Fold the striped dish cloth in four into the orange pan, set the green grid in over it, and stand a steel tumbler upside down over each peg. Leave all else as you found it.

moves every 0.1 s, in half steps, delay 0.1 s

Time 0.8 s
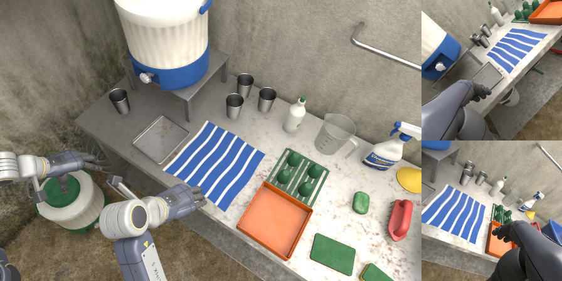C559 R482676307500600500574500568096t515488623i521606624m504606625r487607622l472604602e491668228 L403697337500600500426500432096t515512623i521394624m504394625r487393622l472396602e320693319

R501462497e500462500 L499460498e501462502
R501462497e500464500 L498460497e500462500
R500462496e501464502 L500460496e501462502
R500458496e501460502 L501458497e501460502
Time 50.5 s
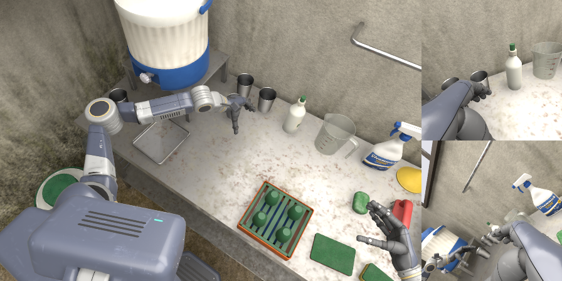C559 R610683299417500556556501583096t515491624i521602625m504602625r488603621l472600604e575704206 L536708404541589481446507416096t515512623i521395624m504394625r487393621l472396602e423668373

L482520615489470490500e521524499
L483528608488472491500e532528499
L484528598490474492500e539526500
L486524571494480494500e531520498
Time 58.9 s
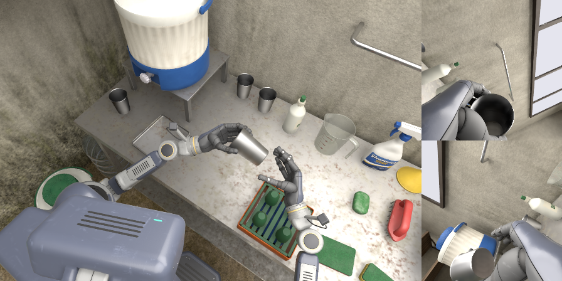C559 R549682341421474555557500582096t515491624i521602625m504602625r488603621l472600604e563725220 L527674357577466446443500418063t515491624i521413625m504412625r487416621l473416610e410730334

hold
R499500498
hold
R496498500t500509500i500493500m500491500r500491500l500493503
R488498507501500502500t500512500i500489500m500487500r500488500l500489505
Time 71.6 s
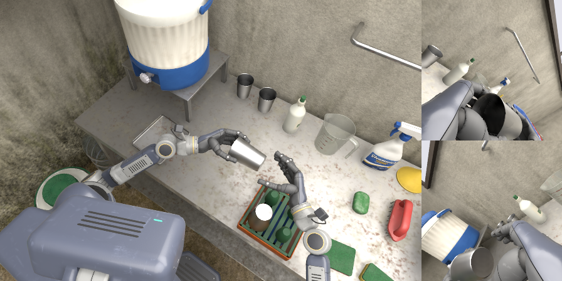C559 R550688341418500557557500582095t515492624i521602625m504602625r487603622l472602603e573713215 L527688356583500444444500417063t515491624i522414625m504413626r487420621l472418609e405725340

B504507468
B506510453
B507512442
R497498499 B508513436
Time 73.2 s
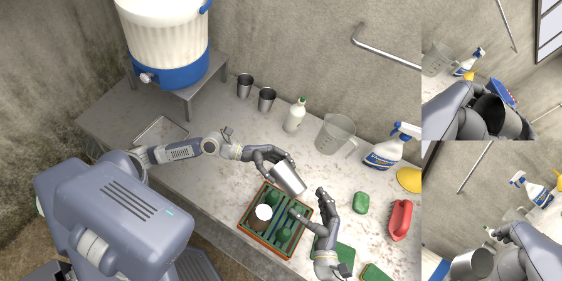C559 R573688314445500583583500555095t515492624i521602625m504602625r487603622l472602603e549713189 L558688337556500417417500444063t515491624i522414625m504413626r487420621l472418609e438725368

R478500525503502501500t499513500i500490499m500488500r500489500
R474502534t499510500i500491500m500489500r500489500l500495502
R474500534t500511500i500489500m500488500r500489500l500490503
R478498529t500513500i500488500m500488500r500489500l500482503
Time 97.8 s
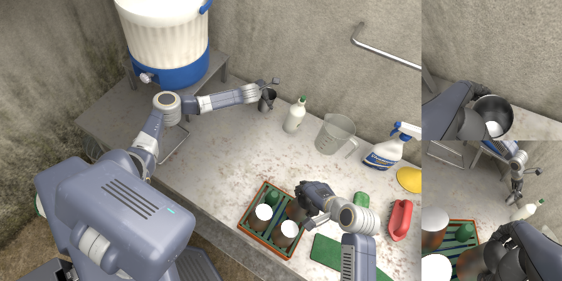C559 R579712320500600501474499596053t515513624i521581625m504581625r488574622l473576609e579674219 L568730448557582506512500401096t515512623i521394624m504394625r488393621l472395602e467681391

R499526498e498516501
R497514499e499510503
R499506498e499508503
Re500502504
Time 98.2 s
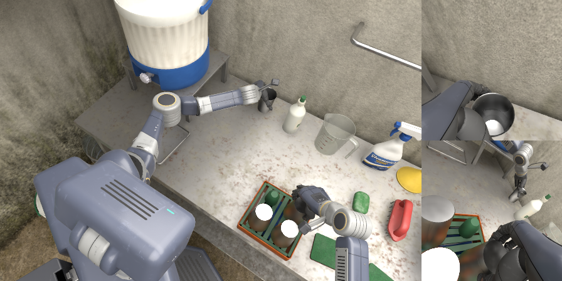C559 R579719320500600501474499596053t515513624i521581625m504581625r488574622l473576609e579678219 L567731447557582506512500401096t515512623i521394624m504394625r488393621l472395602e467681391

R499498498
hold
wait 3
L497496499
hold
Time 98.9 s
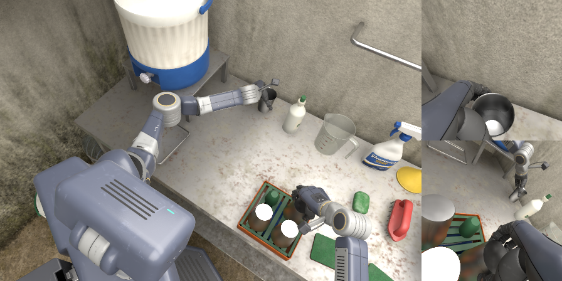C559 R579719320500600501473499596053t515513624i521581625m504581625r488574622l473576609e579678219 L567731448557582506511500401096t515512623i521394624m504394625r488393621l472395602e467681391

hold
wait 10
Rt502523496i499486498m501491498 Lt500489502i500508502m500505500r500506500l500504502
Rt500507500i500496500m500497500 Lt500482502i500515502m500512500r500513500l500509505
Rt500499500i500501500m500501500r500501500l500501500 Li500514501m500512500r500512500
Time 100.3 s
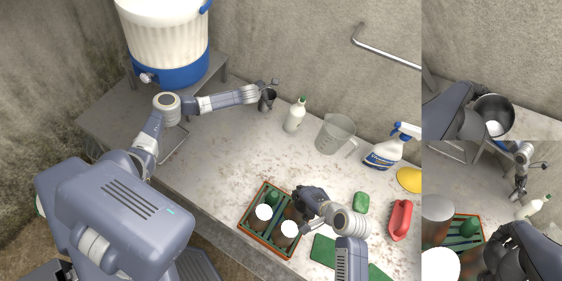C559 R579719320500600501473499596053t516513624i521581625m504581625r488574622l473576609e579678219 L567731448557582506512500401094t515507624i521399625m504397625r488397621l472398604e467681391

R499496498t500498500i500502500m500502500r500503500l500503500 Lt500488500i500510499m500512500r500512500l501506503
R499486498t500498500i500504500m500504500r500504500l500504500 Lt500489500i500509500m500512500r500512500l501509503
R499472498501500502500t500496500i500504500m500504500r500506500l500506500 Lt500501500i500497500m500512500r500512500l501511502
R498454497504502507500t500488500i500512500m500512500r500518500l500514499e502484499 Lt500499500i500501500m500499500r500505500l500507501
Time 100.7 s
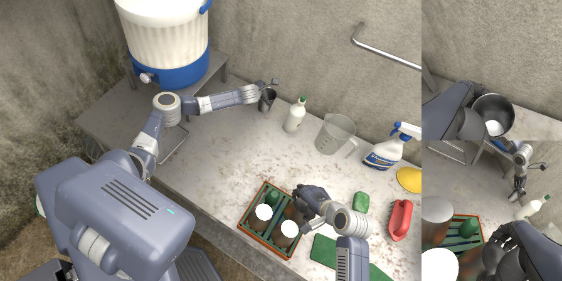C559 R579717320500600502473498596061t515509625i522585625m504585626r488578622l473580609e579677219 L567731448557582506512500401068t515495625i521411626m504412626r488416621l473412609e467681391

R498440497506506515500t500482500i499515501m500519500r500524500l500518496e502484499 Lt501485500i500507500m500500499
R500444493511514531500i499514500m500515500l500514495e497504488 L498496497t502470496i500515499m500503499
R501452490518522545500r500510499l500509496 L498492497t502465494i500517499m500508499r500504500
R504462486520528558500 L499476498t502468494i500518499m500509499r500506500
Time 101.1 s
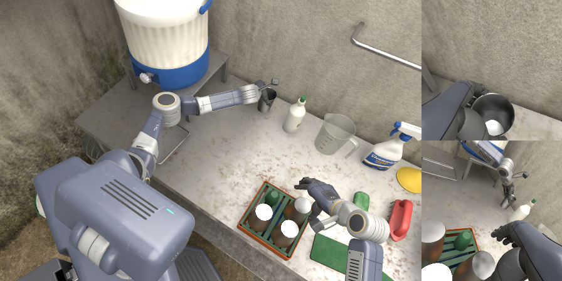C559 R578706320483598509482488598094t515492624i521601626m504602626r487601622l473596607e579676217 L567731448557582506512500401065t515491624i521412625m504411625r488415621l473414609e467681391

R502470485523530563500 L499460494501500497500t502468494i500520499m500511499l500502500
R500472484524530565500 L497442479499504494500e482472508
R496474486524530565500 L492430458495510487500t501468494i499519499
R496474486523530563500e461568470 L488430433489516478500
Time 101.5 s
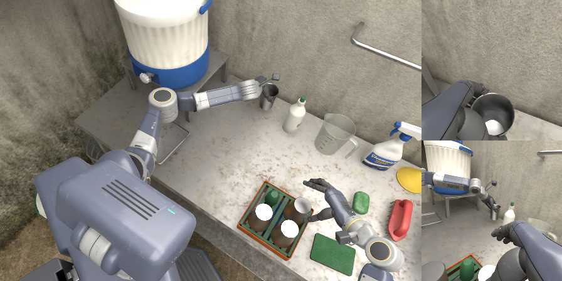C559 R577698318444576534516470594096t515492624i521602625m504603626r487603622l472602604e574690210 L567720444560580504509499400064t515490624i521412625m504411625r487416622l473416609e464677392

R496476486523530563500e457566470 L486436413485522471500
R493478488524528565500e449570472 L486438399484526465500
R493478488524528565500 L488440393483528464500
R492476486523530563500 L488442393483528464500
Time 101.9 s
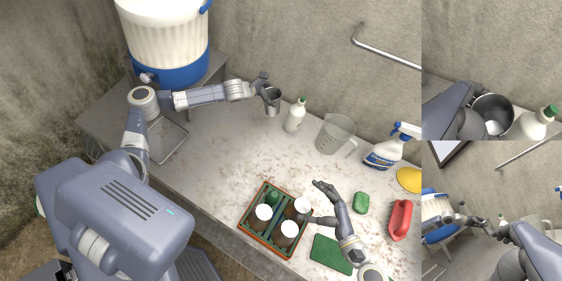C559 R576691316427534559552471580096t515491624i521602625m504603626r487603622l472602604e564706202 L565706424576564485491488401064t515491624i521412625m504411625r487416622l472416609e448677394

R490476487523530563500 L488444393483528464500e447534489
R489478490522528561500 L489444391483530464500e455534487
R489480490521526555500 L490446389481530465500e463542485
R490486492515518540500 L489454388480530463500e474552480
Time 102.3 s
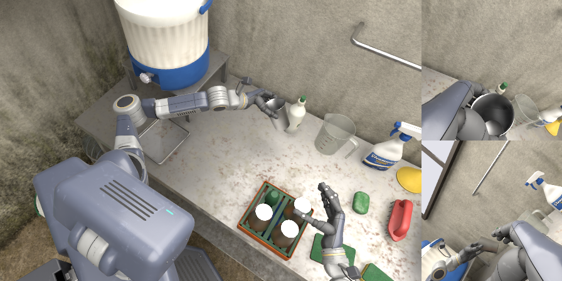C559 R575684315437488577578490562096t515491624i521602625m504603626r487603622l472602604e548720198 L563692399584538461466482408064t515491624i521412625m504411625r487416622l472416609e436685391

R492490495510512524500 L490462385481530460500e481558476
R496494498504506511500 L492468381481530460500e487558475
L492474381481530460500e495552475
R499500498 L493478383482530462500e500540481
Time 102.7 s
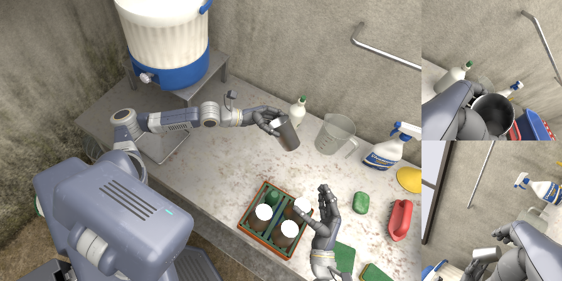C559 R574682314447474581584500555096t515491624i521602625m504603626r487603622l472602604e541724196 L561683373579506439441483421064t515491624i521412625m504411625r487416622l472416609e431697386

L493478386483528464500e516558472
L493476390484528465500t500468494m501510499r501506499e536604439
L495476394484526465500e552632404
L495480413488520472500e548608404
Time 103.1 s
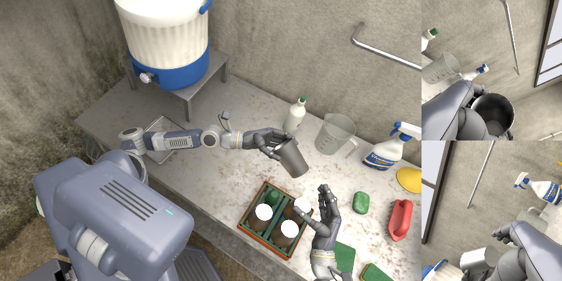C559 R574682314447474581583500555096t515491624i521602625m504603626r487603622l472602604e541724196 L560676345560473424421495439064t515491624i521412625m504411625r488416621l472416609e437721372

L494488443493514481500e533564430
L495492473497508490500e517530462
Le508510486
L497500499
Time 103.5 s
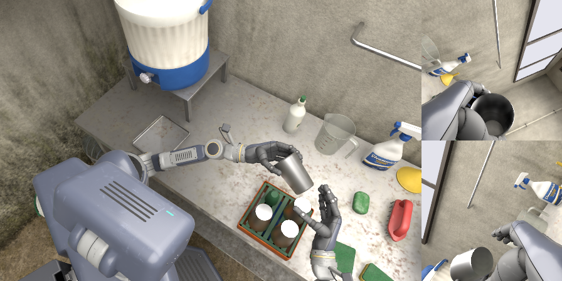C559 R574682314447474580583500555096t515491624i521602625m504603626r487603622l472602604e541724196 L559674337552466422417500445064t514491624i521412625m504411625r488416621l472416609e442729362

Le501500502
hold
L497498499499500498500
Rt500503500i500499500m500498499r500497500l500498501
R494498506t500512500i500491500m500490499r500489500l500491504
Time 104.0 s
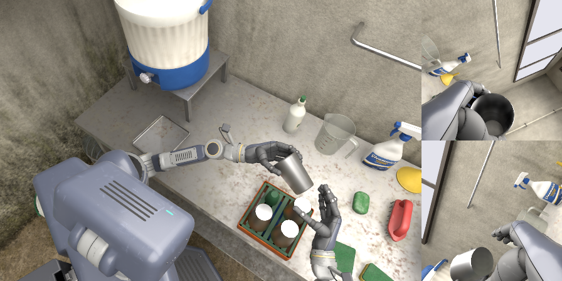C559 R574682314447474580583500555096t515492624i521602625m504603626r487603622l472602604e541724196 L559674337552465422417500445064t514491624i521412625m504411625r488416621l472416609e442730361

R490496515501498502500t499513500i500489500m500488500r500488500
R483494526t499511500i500490500m500487501r500488500l500493503
R478490537503500501500t500512500i500490500m500488501r500488500l500490502e524494516
R473488537t500513500i500489500m500488500r500488500l500484501
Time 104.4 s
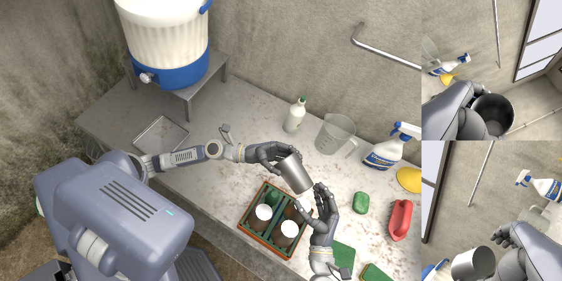C559 R572681317446473580583500556071t515505624i521591626m504590625r487590621l472593608e543724198 L559674337552465422417500445064t514491624i521412625m504411625r488416621l472416609e442730361

R476488530t500512500i500490500m500488500r500488500l500486501
R484492521500500500500t500498500i500489500m500487500r500488500l500488500
R488496512t500508499i500497499m500498499r500499500l500501500
R491496505t501523497i500494499m501497498
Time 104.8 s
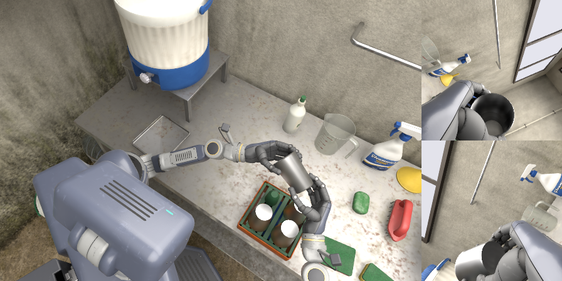C559 R568679324446472580583500556055t515510625i521581626m504579626r487575622l472576609e548722201 L559674338552465422417500444064t514491624i521413625m504412625r488416621l472416609e442730361

R492498502t502537492i500490498m501496497r500504500
Rt501533493i499487498m501493498
Rt501533493i499482498m500488498r500497500l501498500
Rt501531493m500486498
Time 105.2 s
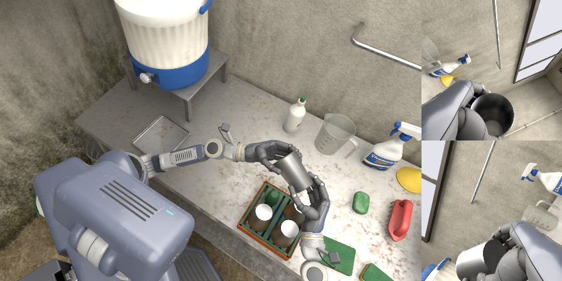C559 R568679325446472580583500556053t516514624i521583625m504582625r487577622l472579609e548722201 L559674338552465422417500444064t514491624i521413625m504412625r488416621l472416609e442730361

Rr500498500
Rl500499500 Lt503467494
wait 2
Lt501480498i499511500m500506500r500504500
Lt500497500i500502500m500501500r500501500
L498498492t500501500i500499500m500499500r500499500l500499500
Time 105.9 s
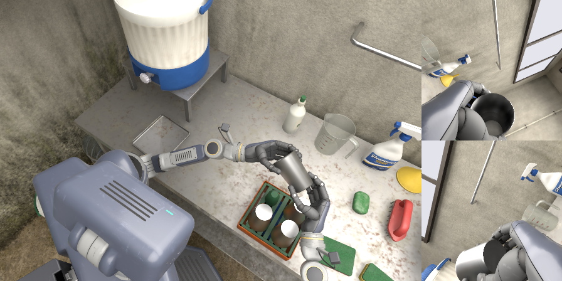C559 R568679325446472580583500556053t516514624i521582625m503581626r487574622l473577609e548722201 L559674338553465422417500444064t514491624i521412625m504411625r488416621l472416609e442730361

L497500495t500502500i500498500m500498500r500497500l500497500
L490500506t500503500i500497500m500497500r500496500
L479500524503500501500t500508500i500494500m500494500r500493500l500492499e485500498
R499498498497498495500 L462504550508500505500t500515500i500486500m500486500r500486500l500486495e467494503
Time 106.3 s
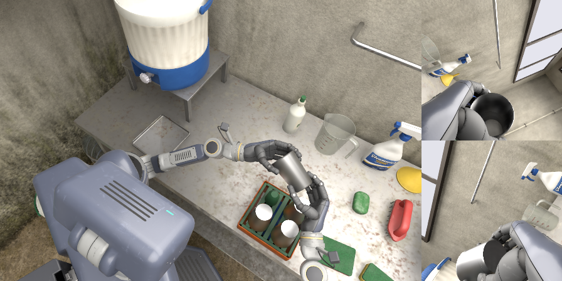C559 R567679325446472579583500556053t515514624i521582626m503581626r487574622l473577609e549722201 L558675339552466422417500445071t514494624i521409625m504408625r488412621l472413609e441730361

R498500501495494487500 L448512573515500510500r500489500l500487495e457488509
R496502505490488471500 L443522585526500517500i500496500m500495500r500492500e450472525
R493506509485480455500 L445526584534502522500t501502500i500501501r500496500e452456540
R494508510481474444500 L456524563530502519500e463458536
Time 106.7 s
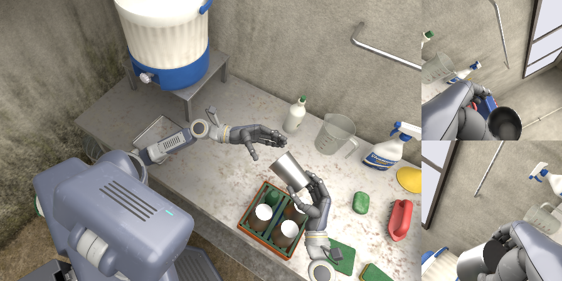C559 R567681326435491575575487564053t515514624i521582626m503581626r487574622l473577609e554717203 L545680358555487417417500445096t515509624i521398626m504397625r488399621l472398604e429724365

R494506510477472437500 L471516538522500513500
R492506510476470435500 L489506516513500506500
R490506511476470435500e566414528 L497500502
R487506513476470433500e559408533
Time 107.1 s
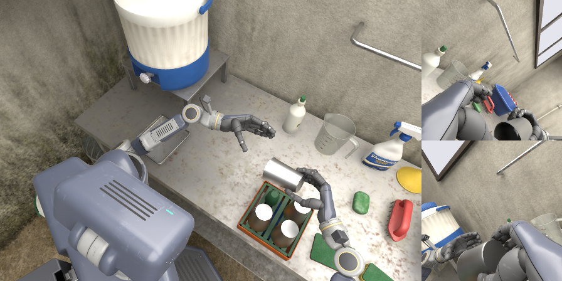C559 R565685328427539556547470583053t515514624i521582626m503581626r487574622l473577609e569701208 L542683363555500416416501445096t515509624i521398625m504397625r488398621l472398604e426721369

R485506514476470433500e551408542
R485508514477472434500e541410541
R483510515477472434500e533408548
R482512513476470435500e525408555
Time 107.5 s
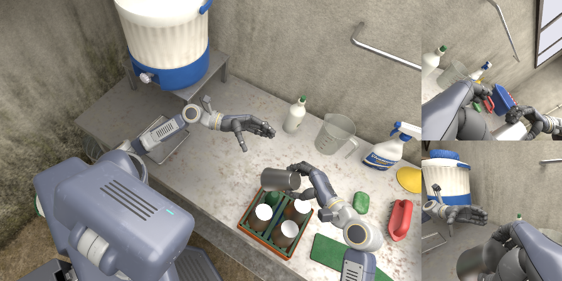C559 R563688330445576533515470594053t515514624i521582626m503581626r487574622l473577609e577686215 L542683363555500416416501445096t515509624i521398625m504397625r488398621l472398604e426721368

R481512511476470435500e517414555
R481512511478472439500e508420553
R481512511481476444500e502428550
R486508508486482457500e497444539
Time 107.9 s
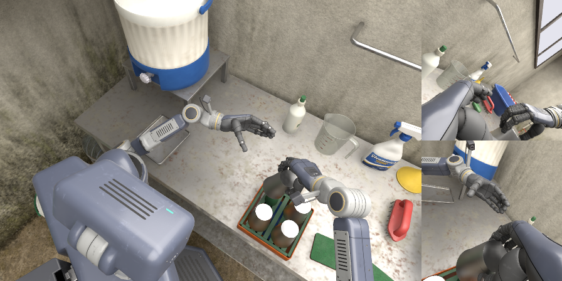C559 R561692333488599506480491598053t515514624i521582626m503581626r487574622l473577609e580662229 L542683363555499416416501445096t515509624i521398625m504397625r488398621l472398604e426721368

R490504503491488473500
R496502500496494489500
hold
hold
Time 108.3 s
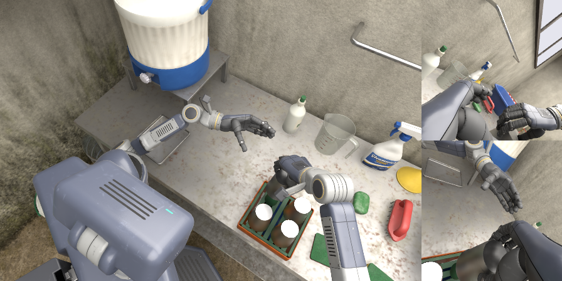C559 R560693333501600501473499596053t515514624i521582626m503581626r487574622l473577609e580657233 L542683363555499416416501445096t515509624i521398625m504397625r488398621l472398604e426721368

R498498497
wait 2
R498498497
hold
Rm502487497
hold
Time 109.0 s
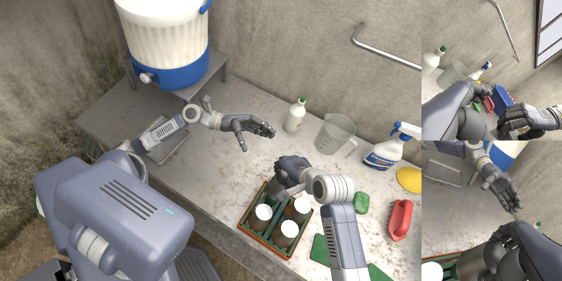C559 R560693333500600501473499596053t515514624i521582626m503581626r487574622l473577609e580658233 L542683363555499416416501445096t515509624i521398625m504397625r488398621l472398604e426721368

hold
R498512497
R498528497
R499548498502500499500
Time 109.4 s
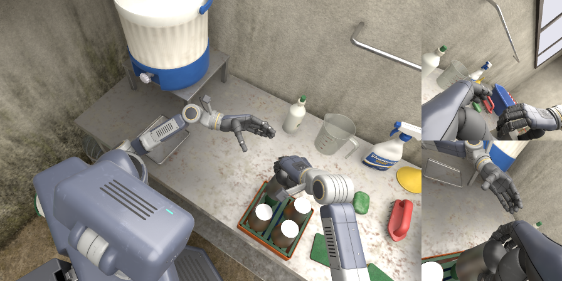C559 R560694333500600501473499596053t515514624i522582626m504581626r487574622l473577609e580658232 L542683363555499416416501445096t515509624i521398625m504397625r488398621l472398604e426721368

R497566499e503534494
R499572498e502534492
R499570498e502536496
R498558497e500530500
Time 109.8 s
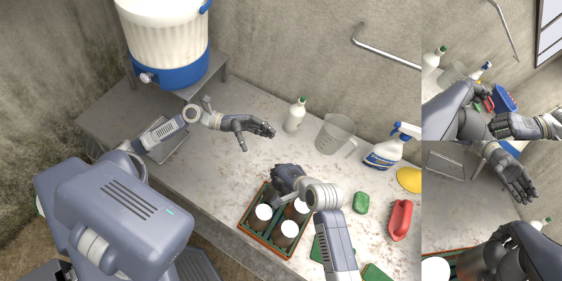C559 R560708333500600502473498596053t515514624i522582626m504581626r487574622l473577609e581665231 L542683363555500416416501445096t515509624i521398625m504397625r488398621l472398604e426721369

R498542497
R499528498t503532493i498482497
R499514498
R499506498
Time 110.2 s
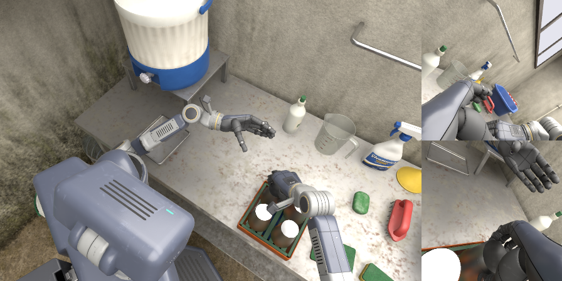C559 R560718333500600502473498596053t515514624i521582626m504581626r487574622l473577609e581671231 L542683363555499416416501445096t515509624i521398625m504397625r488398621l472398604e426721368

hold
hold
Rt502524496i499486499m501490498
Rt501508499i499495499m500497499
Rt500499500i500501500m500501500r500501500l500501500
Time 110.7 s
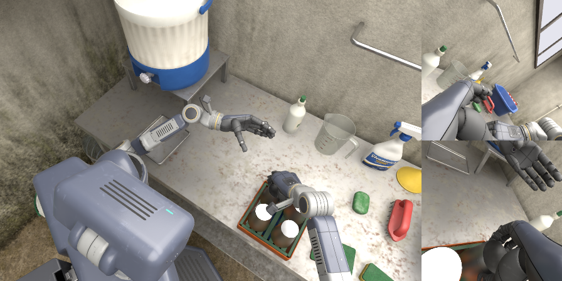C559 R560719333500600502473498596053t516513624i521582626m504581626r487574622l473577609e581671231 L542683363555499416416501445096t515509624i521398625m504397625r488398621l472398604e426721368

Rt500498500i500502500m500502500r500503500l500503500
Rt500497500i500503500m500503500r500504500l500504500
Rt500497500i500504500m500504500r500505500l500505500
Rt500488500i500511500m500511500r500515500l500511499
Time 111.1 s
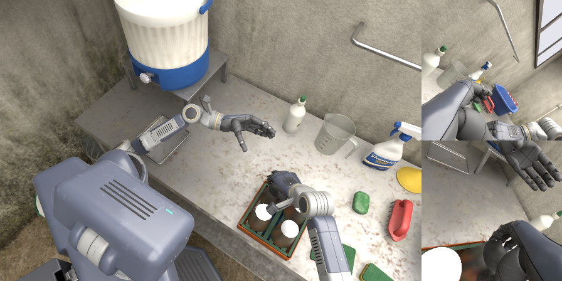C559 R560719333500600502473498596061t516510624i521586625m504585626r487578622l472581609e581671231 L542683363555499416416501445096t515509624i521398625m504397625r488398621l472398604e426721368

Rt499485500i500514500m500513500r500518500l500515497
Rt499489500i500509500r500515500
Ri500502500
Ri500499500
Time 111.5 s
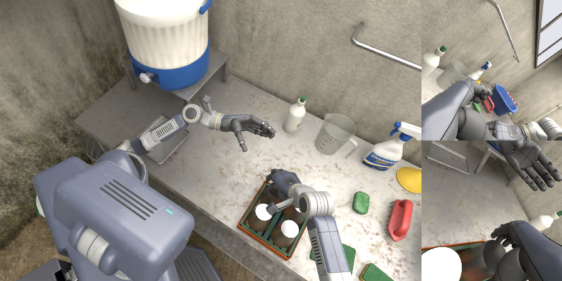C559 R560719333500600502473498596087t515496625i521597626m504598626r487597622l472596606e581671231 L542683363555499416416501445096t515509624i521398625m504397625r488398621l472398604e426721368

hold
R499498498
R499490498
R498476497
R500454493
R506434487e499468491
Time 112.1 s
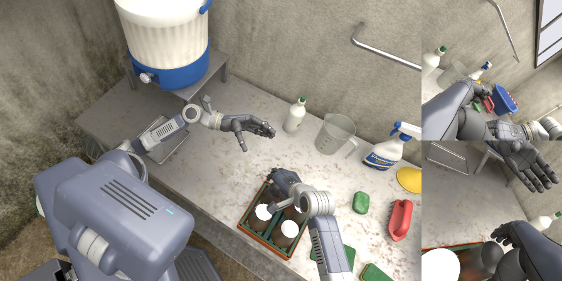C559 R560717333500600502473498596087t515496625i521597626m504598626r487597622l472596606e581670231 L542683363555499416416501445096t515509624i521398625m504397625r488398621l472398604e426721368

R516418472e498460478
R526412454e496466463
R538418438e494476450
R546430429e490482441
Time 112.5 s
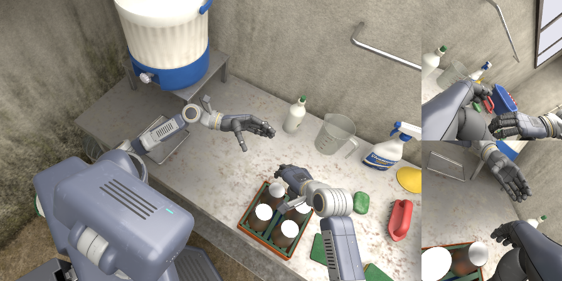C559 R563700327501600502473498596087t515496625i521597626m504598626r487597622l472596606e580662225 L542683363555499416416501445096t515509624i521398625m504397625r488398621l472398604e426721368

R549452422e488490440
R547472423
R537486441
R523494461
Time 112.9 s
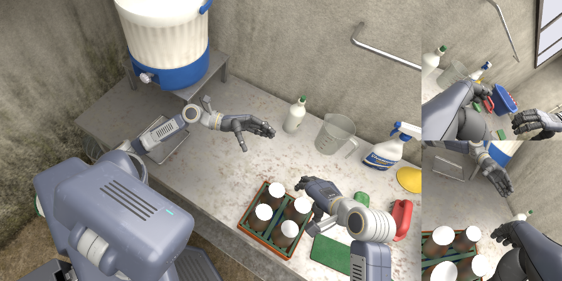C559 R574689311501600503473498596087t515496625i521597626m504598626r487597622l472596606e578661212 L542683363555499416416501445096t515509624i521398625m504397625r488398621l472398604e426721368

R510498482
R501500495
hold
hold
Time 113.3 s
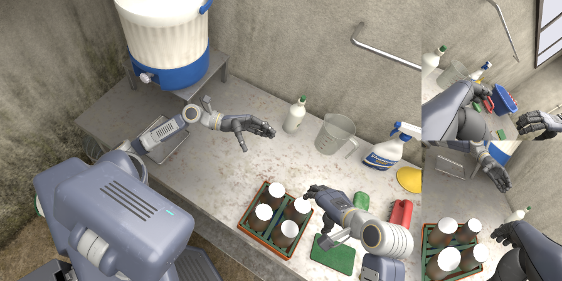C559 R578688306500600502473498596087t515496625i521597626m504598626r487597622l472596606e577662208 L542683363555500416416501445096t515509624i521398625m504397625r488398621l472398604e426721368

R499498498
hold
hold
hold
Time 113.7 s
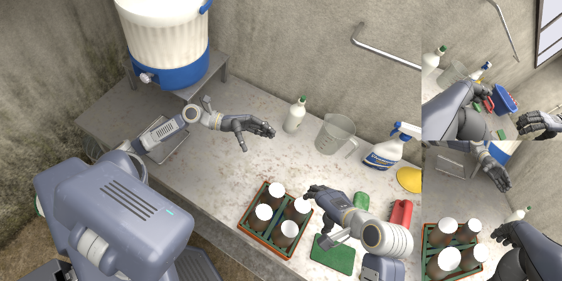C559 R578688306500600502473498596087t515496625i521597626m504598626r487597622l472596606e577662208 L542683363555500416416501445096t515509624i521398625m504397625r488398621l472398604e426721368

hold
hold
hold
hold
